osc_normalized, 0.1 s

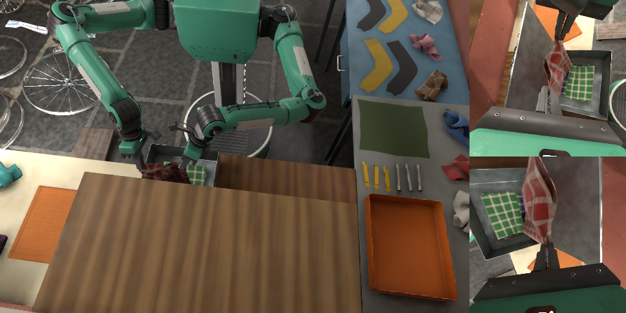R 718 -172 289, 36 7 -93, 93 -1 36, 3. L 716 -20 323, 32 -44 -83, -93 0 -36, 3. Base. Camera 1161 221 1277, -46 -7 -88, -14 99 -1

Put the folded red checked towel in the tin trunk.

[0.004, 0.002, -0.026, 0.000, 0.000, 0.000, 0.95, 0.001, -0.005, -0.028, 0.000, 0.000, 0.000, 0.99, 0.000, 0.000, 0.000]
